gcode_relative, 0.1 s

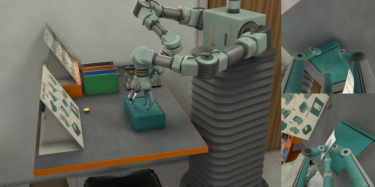R 523 -55 186, 65 -17 -74, -72 19 -67, 0, tips 0 -10 146, 6 3 146, -6 2 146. L 592 71 134, 0 0 -100, 97 -25 0, 43, tips 0 29 147, 25 -15 146, -25 -15 147. Base. Camera 1343 1442 887, -43 -80 -40, -87 49 -3

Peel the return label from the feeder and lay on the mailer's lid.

T1 G91 G1 X0.4 Y-0.2 Z-0.7
T2 G91 G1 X-0.3 Y-0.2 Z0.3 A0.0 B0.0 C0.0 S42.9
